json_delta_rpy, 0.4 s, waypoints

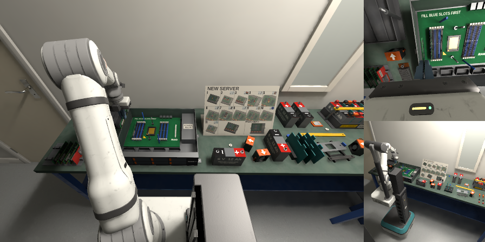R 245 -526 159, 0 0 -100, -100 0 0, 3. Base. Head -90 46. Camera -77 69 737, 0 -70 -72, -100 0 0

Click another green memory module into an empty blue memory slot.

{"arm": {"position": {"x": -47.5, "y": -17.4, "z": -71.3}, "rotation": {"roll": -0.1, "pitch": 0.3, "yaw": 0.0}, "grip": 0.00}}
